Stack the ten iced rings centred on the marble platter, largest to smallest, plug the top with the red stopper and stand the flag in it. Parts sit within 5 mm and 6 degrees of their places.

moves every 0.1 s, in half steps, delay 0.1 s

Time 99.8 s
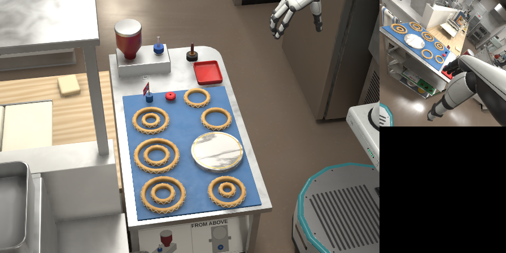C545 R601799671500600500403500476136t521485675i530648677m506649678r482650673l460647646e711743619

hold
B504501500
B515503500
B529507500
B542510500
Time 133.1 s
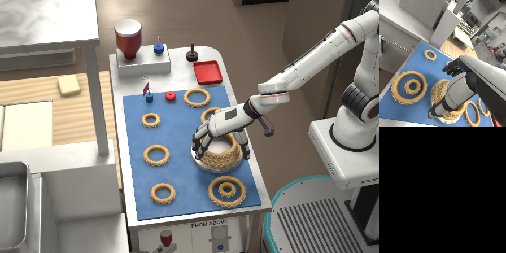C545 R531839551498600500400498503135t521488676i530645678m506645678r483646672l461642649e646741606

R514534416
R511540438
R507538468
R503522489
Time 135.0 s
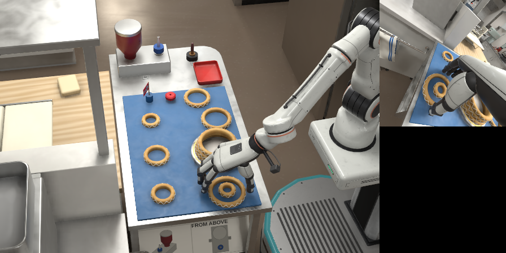C545 R533854533499600500400499503123t522496677i530640678m506640678r483640672l461641649e637743597

R501510502t500503500i500496500m500495500r500494500l500504498
R501502502t500505500i500496500m500495500r500494500l500507496
Ri500497500m500495500r500494500
Rt500499500i500496500m500499500r500494500
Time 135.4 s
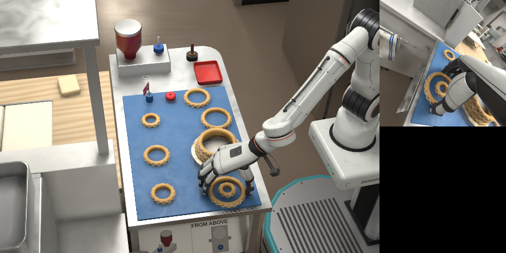C545 R533856533499600500400499503115t522498676i530635678m506635678r483631672l461647646e637743597

Rt499504500i500499500m500499500r500499500l500503498
Rt500512501i500497500m500498500
Rt500521501i499494501m500495500
Rt501520501i499491501m500494500
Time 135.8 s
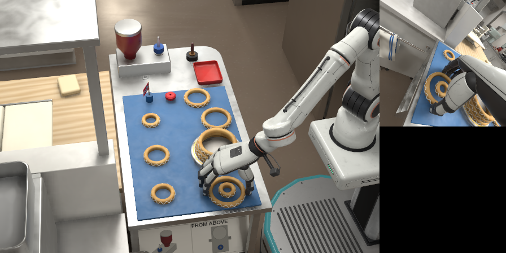C545 R533856533499600500400499503111t522502677i530635678m506635678r483631672l461649644e637743597

Rt500520501i499489501m500491500r500499500
Ri500489501
Ri500489501r500498500
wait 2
R500478504
R500454507
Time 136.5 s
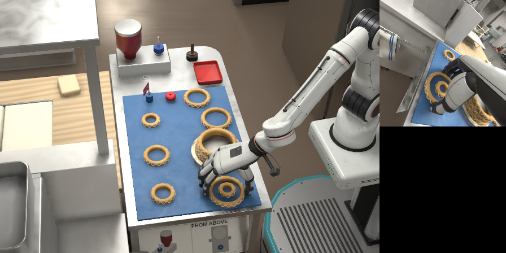C545 R533855534499600500400499503110t522502677i530634678m506634678r483629672l461649644e637743597

R498428520
R498416536
R494418561
R490434582
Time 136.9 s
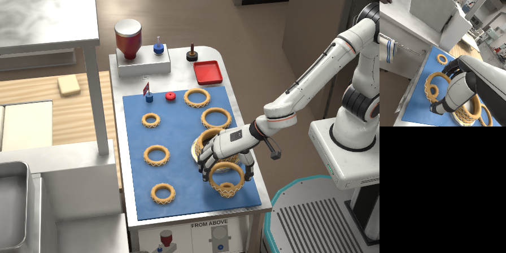C545 R532837543498600499400498503110t522502677i530634678m506634678r483629672l461649644e645741604

R487454598
R486470605
R487490609
R486504605
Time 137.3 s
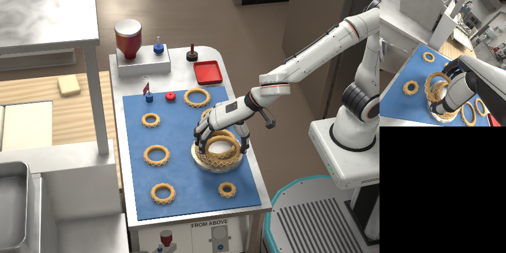C545 R529832563499600499400499502110t522502677i530634678m506634678r483629672l461649644e653740611

R491524584
R494536559
R497538532
R500528512
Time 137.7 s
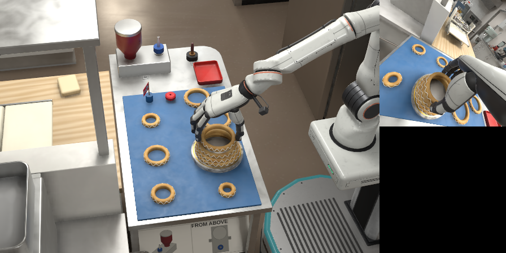C545 R527839576499600499400499502110t522502677i530634678m506634678r483629672l461649644e654740611

R501512502
hold
hold
hold
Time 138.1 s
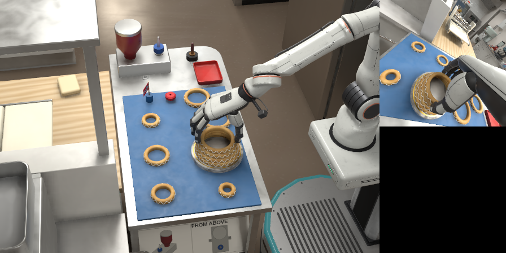C545 R527840576499600500400499503110t521502677i530634678m506634678r483629672l461649644e653740611

hold
R502500499
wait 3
Rt500509501i500495501m500496500
Rt499500500i500500501m500499500
Rt500499500i500501500m500501500r500501500l500501499
Rt500499500i500501500m500502500r500502500l500502499
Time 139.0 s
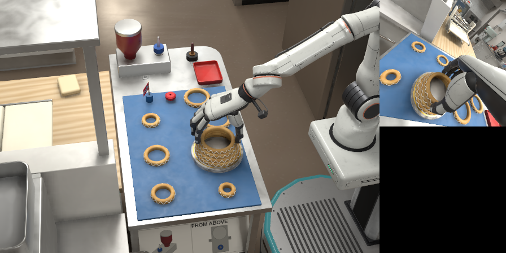C545 R527840576499600500400499503115t521500677i530636678m506636678r483630672l460650643e653740611

Rt500499500i500502499m500502500r500503500l500503498
Rt500498500i500503500m500503500r500504500l500503498
Rt500490500i500508500m500508500r500512500l500508494
Rt500490500i500504501r500513500l500507495
Ri500503500m500504500l500503498
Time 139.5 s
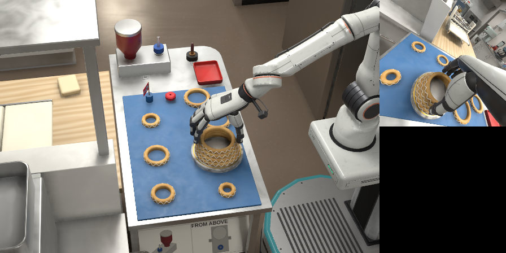C545 R527841576499600500400499503131t521491677i530643678m506643678r483641672l460658638e653740611

Rl500498501
Rl500496503
Rl500496503
Rl500496503
Rl500496503
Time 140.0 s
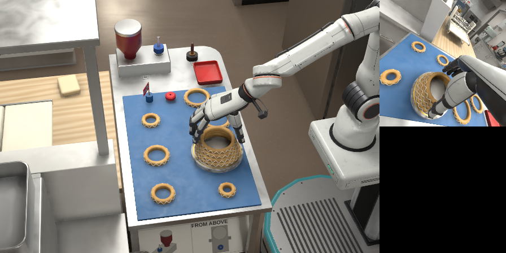C545 R527841576499600500400499503133t521489677i530643678m506644678r483645672l460654641e653740611

Rl500496503
R499490503t500504500i500496500m500495500r500495500l500496503
R501472506l500493505
R502468524t500504500l500490506
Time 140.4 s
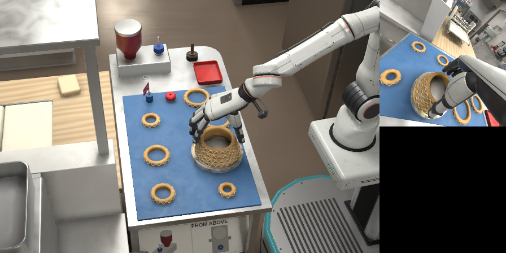C545 R527839576499600500400499503128t521492677i530641678m506641678r483642672l460649645e654740612

R503480554t500504501i500498500
R501500573500496500500t500501500i500499500l500503498
R502510580500486500500t500499500l500499501
R504516579502480499500t500498499i500501500
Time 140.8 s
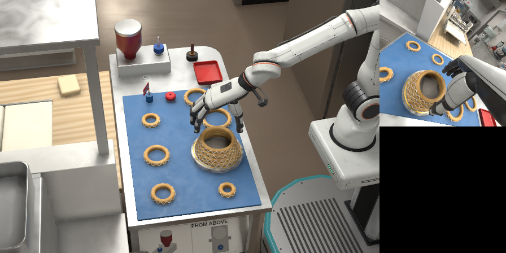C545 R527837590499600499400499498123t521495677i530638678m506639678r483640672l460644647e658740612

R504518571502478499500
R503518561500478500500
R503520561501478502500
R502524564501478502500
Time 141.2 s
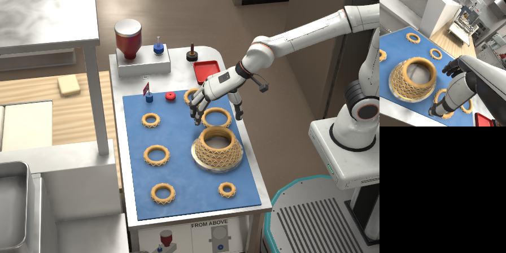C545 R528840603499600499402499482124t522494677i530639678m506639678r483640672l460640650e656740612

R504528563502478499500
R504532555502484499500
R502534543500492500500
R502524524
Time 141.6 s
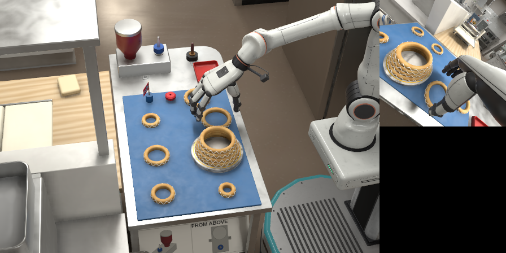C545 R528848616499600499405498468124t521493676i530639678m506639678r483640672l460640650e650740613

hold
hold
hold
R501518502t500503500i500499500m500498500r500497500l500502499
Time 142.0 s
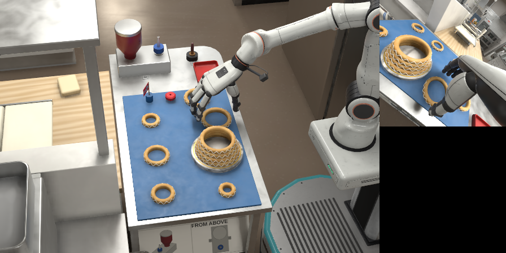C545 R528849617499600499405498468124t521493676i530639678m506639678r483640672l460640650e649740613

R501534502t500506500i500496500m500495500r500494500l500499500
R501536502m500495500r500494500l500499500
R503524501t500505500i500496500m500495500r500494500l500504498
R503512501t500505500i500496500m500495500r500494500l500507497
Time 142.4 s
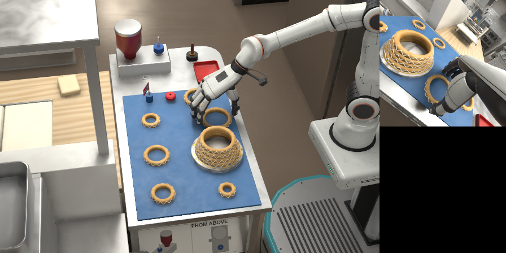C545 R528856617499600499405499468113t522500677i530635678m506634678r483633672l460640649e646741614

Rt500505500m500495500r500494500
Rt500505500i500496500m500495500r500494500l501500500
Rt500505500i500496500m500495500r500494500l500496502
Rt500501500m500499500r500494500l500496502
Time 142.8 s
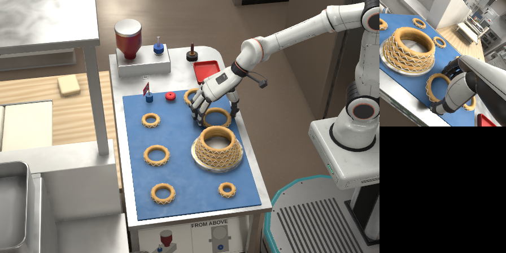C545 R528856617499600499405498468105t522503676i530630678m506630678r483626672l461645647e646741614

Ri500496500r500494500
Rt500506501i500499500m500499500r499501500l500496502
Rt500514501i500496500m500497500l500492504
Rt500521501i500493501m500495500l500488505
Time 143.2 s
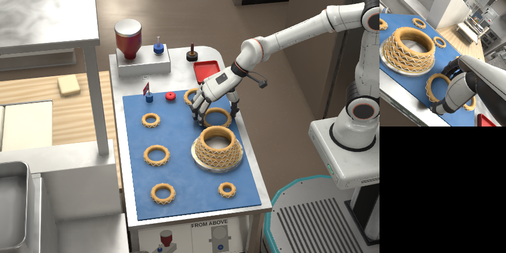C545 R528856617499600499405498468104t522504677i530629678m506629678r482622672l460639650e646741614

Rt501521500i500491501m500494500l501490504
R500500500500500500500
hold
Ri499490500m500493499
